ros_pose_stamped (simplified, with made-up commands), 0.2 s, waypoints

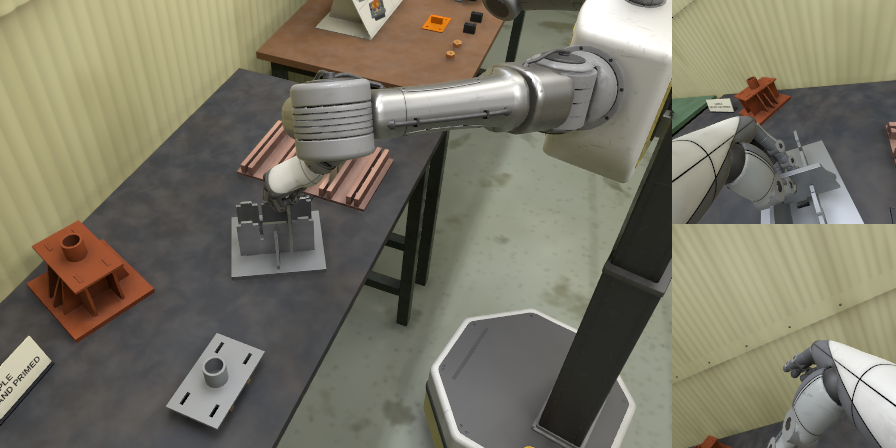R 656 -31 503, 13 88 -46, 99 -10 10, 104, tips 9 -10 133, 25 112 135, 7 113 135, -11 113 131. L 525 384 128, 17 -19 -97, -63 -78 4, 0, tips 17 -40 134, 30 -54 135, 8 -58 134, -11 -41 64. Camera -120 1122 1037, 41 -58 -71, -82 -58 0
right_pose: {position: {x: 0.6558, y: -0.0315, z: 0.5025}, orientation: {x: -0.616, y: -0.594, z: -0.411, w: 0.315}}
right_gripper: {position: 0.1037}
right_thumb: {thumb_x: 0.0088, thumb_y: -0.0099, thumb_z: 0.1331}
right_index: {index_x: 0.0249, index_y: 0.1122, index_z: 0.1349}
right_middle: {middle_x: 0.0065, middle_y: 0.1127, middle_z: 0.1353}
right_ring: {ring_x: -0.0114, ring_y: 0.1131, ring_z: 0.1314}
left_pose: {position: {x: 0.5246, y: 0.3844, z: 0.1284}, orientation: {x: 0.936, y: -0.326, z: 0.114, w: 0.062}}
left_gripper: {position: 0.0000}
left_thumb: {thumb_x: 0.0168, thumb_y: -0.0399, thumb_z: 0.1342}
left_index: {index_x: 0.0295, index_y: -0.0538, index_z: 0.1349}
left_middle: {middle_x: 0.0082, middle_y: -0.0577, middle_z: 0.1344}
left_ring: {ring_x: -0.0109, ring_y: -0.0408, ring_z: 0.0635}

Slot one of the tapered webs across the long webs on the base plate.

right_pose: {position: {x: 0.6553, y: -0.0317, z: 0.5028}, orientation: {x: -0.615, y: -0.594, z: -0.411, w: 0.315}}
left_pose: {position: {x: 0.5237, y: 0.3845, z: 0.1053}, orientation: {x: 0.937, y: -0.326, z: 0.113, w: 0.062}}
left_thumb: {thumb_x: 0.0248, thumb_y: -0.0739, thumb_z: 0.1182}
left_index: {index_x: 0.0205, index_y: -0.0382, index_z: 0.1271}
left_middle: {middle_x: 0.0055, middle_y: -0.0436, middle_z: 0.1262}
left_ring: {ring_x: -0.0109, ring_y: -0.0412, ring_z: 0.0635}
